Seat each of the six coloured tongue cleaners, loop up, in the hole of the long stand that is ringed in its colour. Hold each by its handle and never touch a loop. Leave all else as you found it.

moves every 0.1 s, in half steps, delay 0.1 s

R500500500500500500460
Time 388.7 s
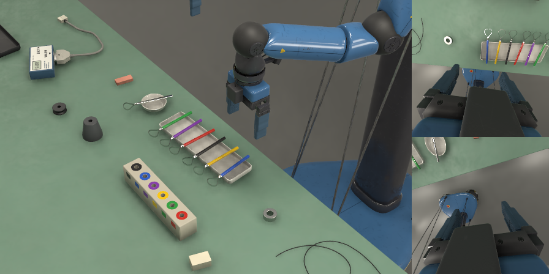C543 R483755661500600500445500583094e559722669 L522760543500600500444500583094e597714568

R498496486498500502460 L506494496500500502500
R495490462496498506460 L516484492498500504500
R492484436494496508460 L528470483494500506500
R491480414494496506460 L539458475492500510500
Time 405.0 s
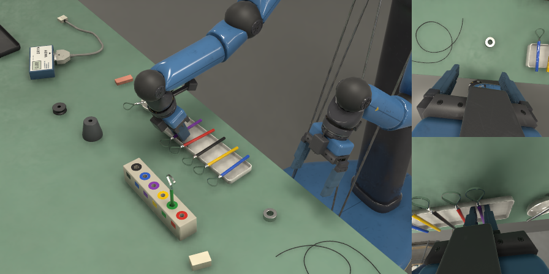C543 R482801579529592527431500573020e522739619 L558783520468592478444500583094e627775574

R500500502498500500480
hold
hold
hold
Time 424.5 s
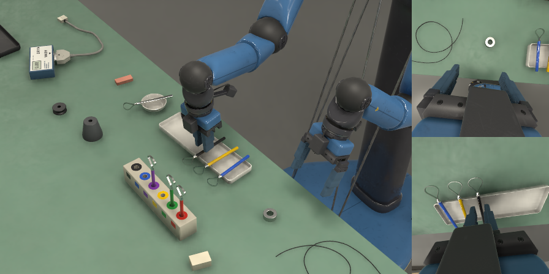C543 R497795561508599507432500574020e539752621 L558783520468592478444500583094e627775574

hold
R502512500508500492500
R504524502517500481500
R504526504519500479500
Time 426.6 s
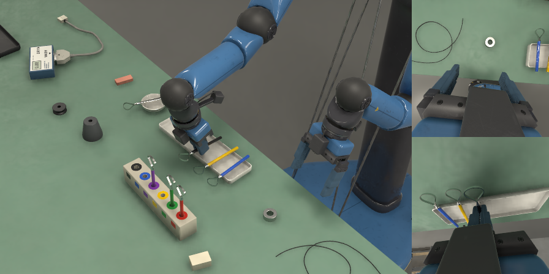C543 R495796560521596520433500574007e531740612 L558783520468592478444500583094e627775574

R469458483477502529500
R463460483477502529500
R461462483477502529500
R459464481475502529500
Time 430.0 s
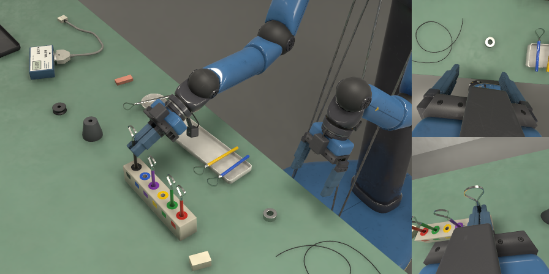C543 R455777538428542445440500580007e545762633 L558783520468592478444500583094e627775574

R500512500
R500512500
R500510500
R502510500
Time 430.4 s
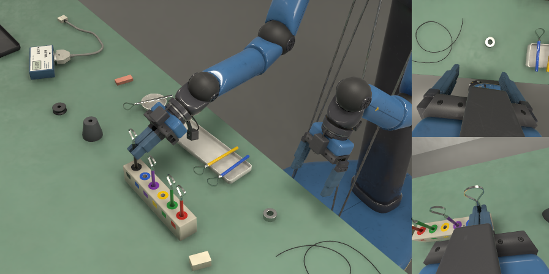C543 R455780538428542445440500580007e546762633 L558783520468592478444500583094e627775574

R502510500
R500510500
R500510500
R500510500
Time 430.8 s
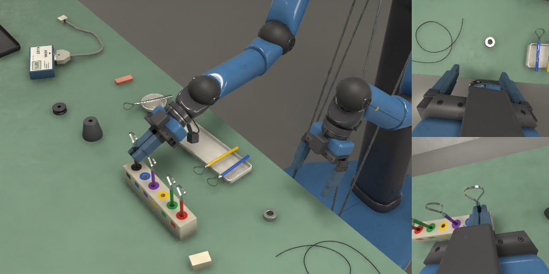C543 R455782538428542445440500580007e546762633 L558783520468592478444500583094e627775574

R500510502
R500510502
R500510500
R500510500
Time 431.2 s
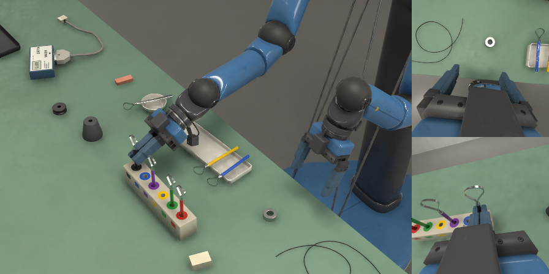C543 R455784538428542445440500580007e546763633 L558783520468592478444500583094e627775574

R500510500500500500513
hold
hold
hold
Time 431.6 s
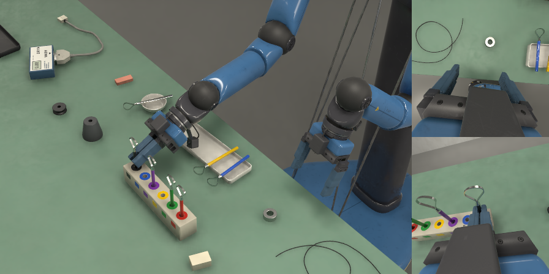C543 R455786538428542445440500580007e546763633 L558783520468592478444500583094e627775574

hold
hold
hold
hold
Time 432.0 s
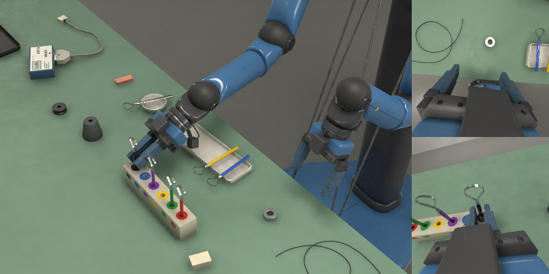C543 R455786538428542445440500580020e546763633 L558783520468592478444500583094e627775574

hold
R512496508506500494500
R525494519512500486500
R539494531517498477500
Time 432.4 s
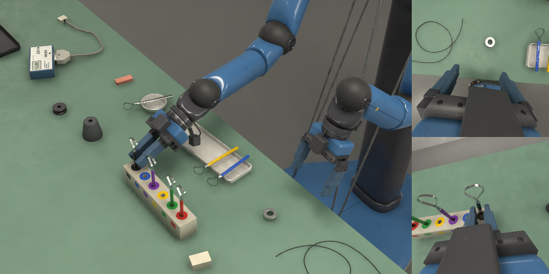C543 R456786539429546447440500580020e546763634 L558783520468592478444500583094e627775574

R551494536521498471500
R559496536523498471500
R561498532525498471500
R559500524525500469500
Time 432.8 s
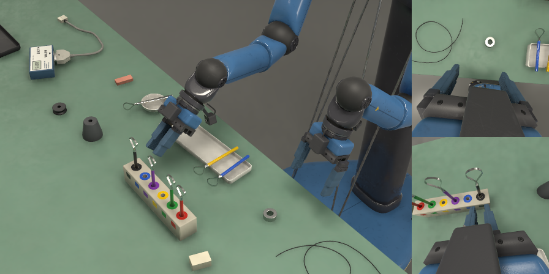C543 R468785547442568455439500579020e548764636 L558783520468592478444500583094e627775574

R557500516523500469500
R558504512523498469500
R560506512525498469500
R560508510525500471500
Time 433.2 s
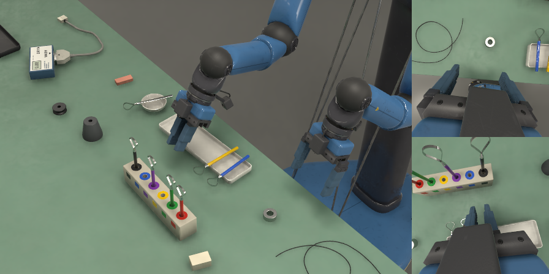C543 R481785551460586468438500578020e548763632 L558783520468592478444500583094e627775574

R560510508525500471500
R560514506523498469500
R558516504523498469500
R550516504525500469500
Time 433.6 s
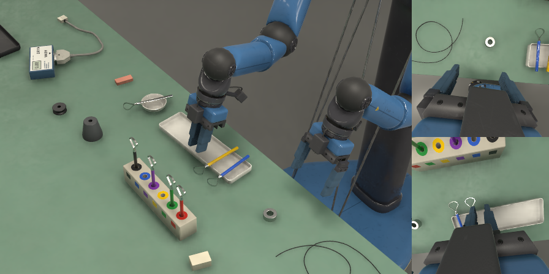C543 R494788552480597484437500578020e546759626 L558783520468592478444500583094e627775574

R542516503525500469500
R534516499523498471500
R526516497521498471500
R516514498519500473500
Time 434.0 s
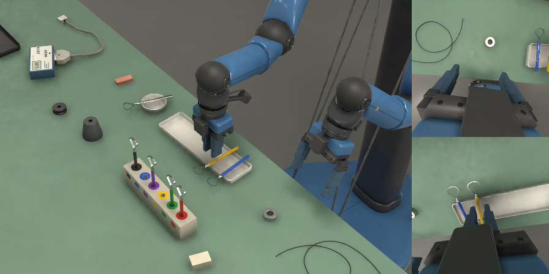C543 R503792553503600503436500577020e543752619 L558783520468592478444500583094e627775574

R506512500517500477500
R502508500510500488500
R500504500502500496500
hold
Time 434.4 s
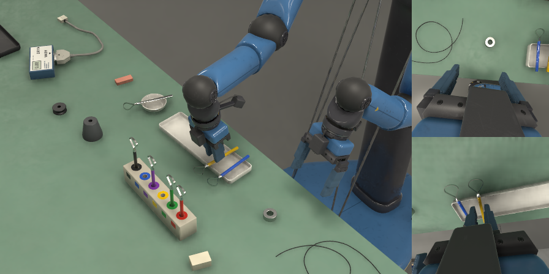C543 R504795552516598513436500577020e538744612 L558783520468592478444500583094e627775574

R500500502
hold
hold
R502512500506500494500
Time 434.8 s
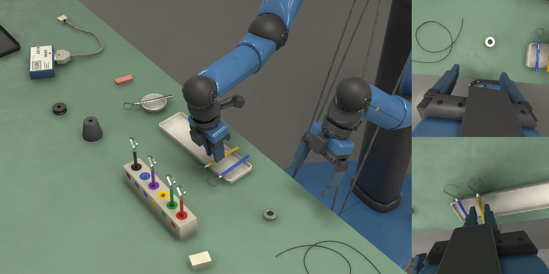C543 R504795552516598513436501577020e538744612 L558783520468592478444500583094e627775574

R502524502512500486500
R500524502514500484500
R502520500512500486500
R502512500508500490500
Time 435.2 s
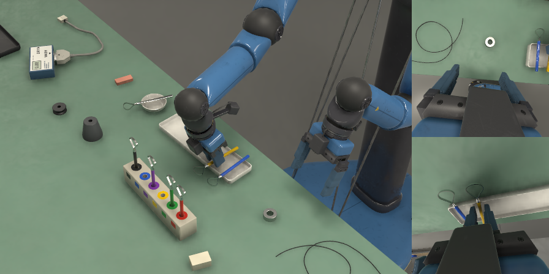C543 R505800553526594521436500577020e534737608 L558783520468592478444500583094e627775574

R500506502504500496500
hold
hold
R502500500500500500480
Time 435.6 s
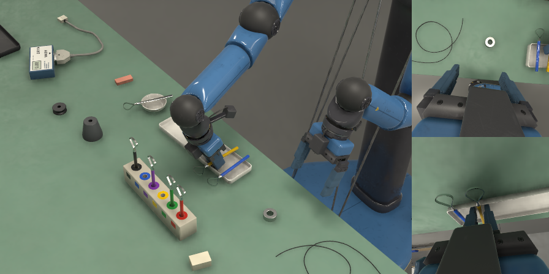C543 R505801553529593524436500577020e531730605 L558783520468592478444500583094e627775574

hold
R500500500
hold
hold
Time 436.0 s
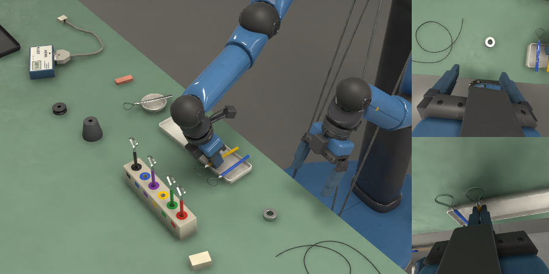C543 R505801553529593524436500577007e531730605 L558783520468592478444500583094e627775574

hold
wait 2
R498484498494500506500
R498466496488500514500
R496458496485500520500
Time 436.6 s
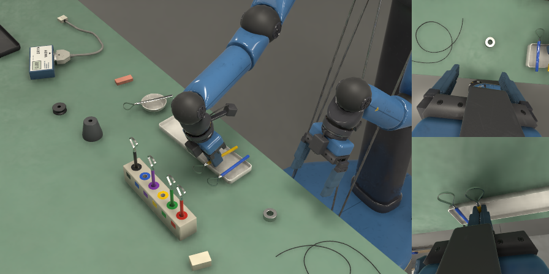C543 R504799552526594521436500577007e532734606 L558783520468592478444500583094e627775574

R492452490481500527500
R487452482479500529500
R483454476477502529500
R479456469477502529500
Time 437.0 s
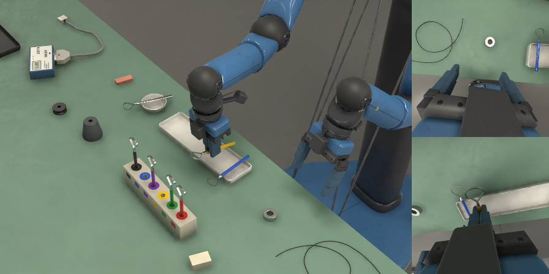C543 R502788550506600506437499577007e539745613 L558783520468592478444500583094e627775574

R475460465477500529500
R471464461477500531500
R469466459477502531500
R469468455477502529500
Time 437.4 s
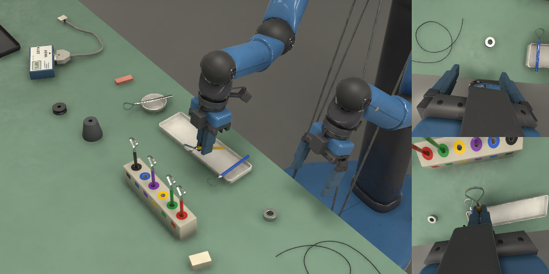C543 R496780541483598488437499578007e543749614 L558783520468592478444500583094e627775574

R467472453475500529500
R465476455475500531500
R463480457477500531500
R463484457477500531500
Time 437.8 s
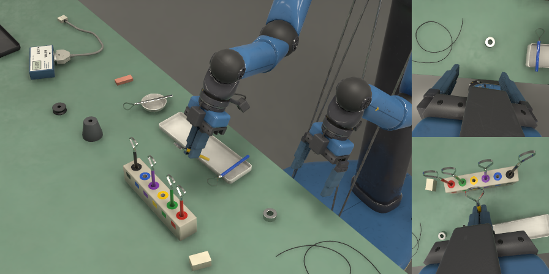C543 R488774531462588471438499578007e545750615 L558783520468592478444500583094e627775574

R465486457475502531500
R465488461475502529500
R465492465475500529500
R467496469477500531500
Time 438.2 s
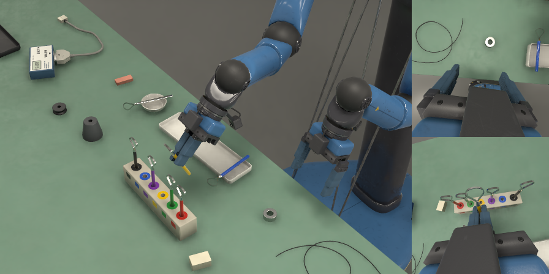C543 R480771522444571457439500579007e547752616 L558783520468592478444500583094e627775574

R469496475477502531500
R471498479477502529500
R478504485477500527500
R484506488483500523500
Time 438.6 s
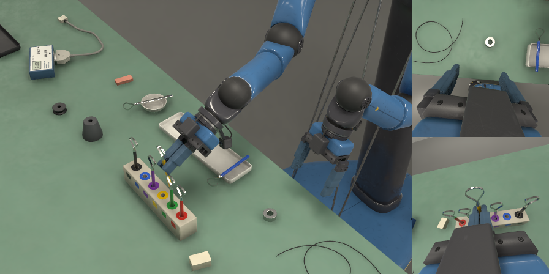C543 R474770516430548447440500580007e549755618 L558783520468592478444500583094e627775574

R490506492488500514500
R496508496494500506500
R500508500
hold
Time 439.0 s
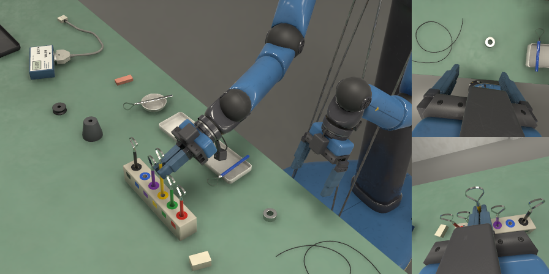C543 R472772515426537444439500580007e550756620 L558783520468592478444500583094e627775574

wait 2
R500500502
R500504502
R500508502
R500510500
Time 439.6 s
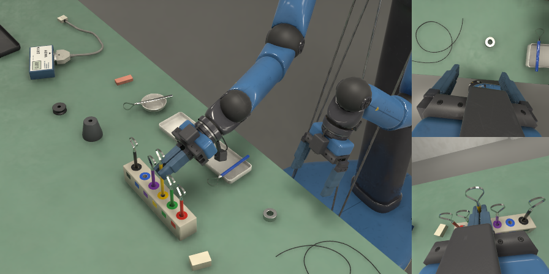C543 R472773515426537444439500580007e550756620 L558783520468592478444500583094e627775574

R500510500
R500510500
R502512502
R502510500
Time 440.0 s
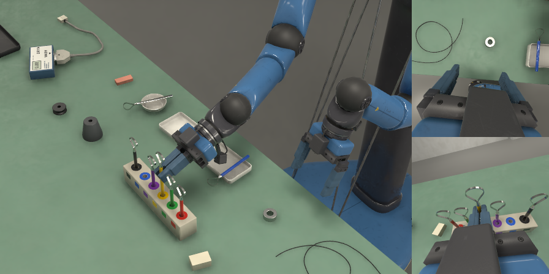C543 R472775515426537444439500580007e550756620 L558783520468592478444500583094e627775574

R500510500
R500508500
R500510500
R500512500
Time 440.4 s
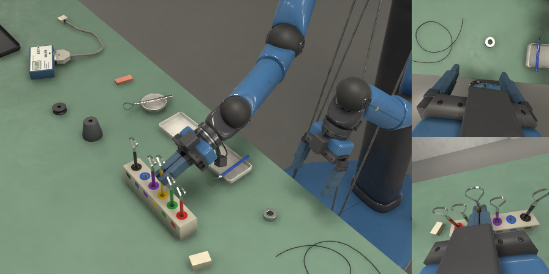C543 R472777515426537444439500580007e550757620 L558783520468592478444500583094e627775574

R500510500
R500510500
R500510500
R500510500
